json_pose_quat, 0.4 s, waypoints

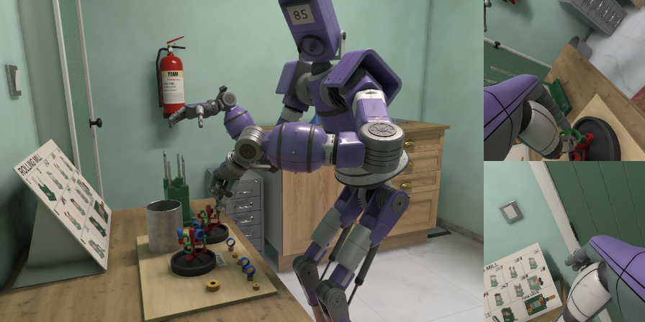R 528 -214 1079, 47 74 -49, 88 -45 16, 96, tips 15 -12 123, 21 106 124, 4 106 125, -13 107 122. L 510 211 893, 40 0 -92, 1 100 0, 2, tips 16 -33 124, 16 -56 126, 6 -44 66, -10 -42 59. Base. Camera 707 1115 1224, -28 -94 -22, -96 29 -3
{"right": {"position": [0.528, -0.214, 1.079], "rotation": [0.201, -0.715, -0.484, -0.464], "gripper": 0.096, "thumb": [0.015, -0.012, 0.123], "index": [0.021, 0.106, 0.124], "middle": [0.004, 0.106, 0.125], "ring": [-0.013, 0.107, 0.122]}, "left": {"position": [0.510, 0.211, 0.893], "rotation": [0.205, 0.003, 0.979, 0.000], "gripper": 0.002, "thumb": [0.016, -0.033, 0.124], "index": [0.016, -0.056, 0.126], "middle": [0.006, -0.044, 0.066], "ring": [-0.010, -0.042, 0.059]}, "base": [0.000, 0.000, 0.000]}

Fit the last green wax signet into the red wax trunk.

{"right": {"rotation": [0.204, -0.718, -0.483, -0.458]}, "left": {"position": [0.508, 0.212, 0.892], "rotation": [0.206, 0.002, 0.979, 0.001], "gripper": 0.000, "thumb": [0.017, -0.038, 0.123], "index": [0.017, -0.051, 0.124], "middle": [0.006, -0.044, 0.067]}}
